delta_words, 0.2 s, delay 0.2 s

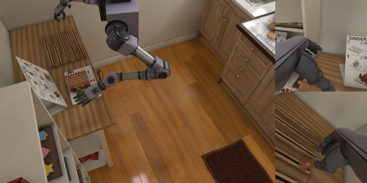R -679 1261 1691, 0 100 0, -91 0 -41, 23, tips 15 28 124, 22 66 125, 5 66 126, -11 40 66, -27 38 59. L -357 1182 830, -66 72 20, 52 25 81, 96, tips 15 12 123, 26 -105 124, 5 -106 125, -16 -106 122, -40 -102 103. Base. Camera 1425, -1 81 58, 100 1 0

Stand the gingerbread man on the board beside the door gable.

R right 1 down 41 away 1 tipaway 0t500500500i500500500m500500500r500499500l500500500 L right 0 B500500500
